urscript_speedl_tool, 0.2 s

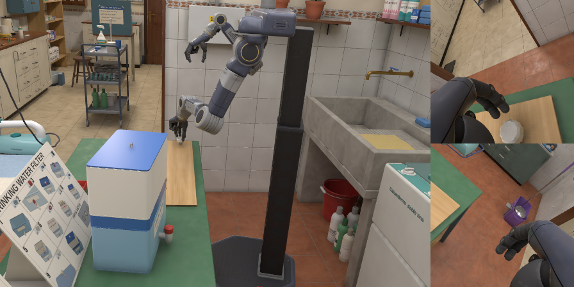R -79 340 2029, 0 100 0, -98 0 -18, 53, tips 15 13 124, 24 81 126, 7 81 125, -10 40 66, -21 39 59. L -133 688 1806, 0 100 0, 44 0 -90, 46, tips 15 -16 124, 24 -77 125, 6 -78 125, -10 -40 66, -21 -39 60. Base. Camera 740, 2 37 93, 100 -6 0

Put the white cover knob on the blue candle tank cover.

speedl(in_tool([0.000, 0.000, 0.000, 0.00, 0.00, 0.00]), a=5) # right
rq_move(115) # right
set_thumb([0.000, 0.000, 0.000]) # right
set_index([0.000, 0.000, 0.000]) # right
set_middle([0.000, 0.000, 0.000]) # right
set_ring([0.000, 0.000, 0.000]) # right
set_little([0.000, 0.000, 0.000]) # right
speedl(in_tool([-0.003, 0.000, 0.048, 0.00, 0.00, 0.00]), a=5) # left
rq_move(153) # left
set_thumb([0.000, -0.018, 0.000]) # left
set_index([0.000, 0.010, 0.001]) # left
set_middle([-0.004, 0.006, 0.001]) # left
set_ring([0.000, 0.000, 0.000]) # left
set_little([-0.002, 0.000, -0.005]) # left
set_base([0.000, 0.000, 0.00])
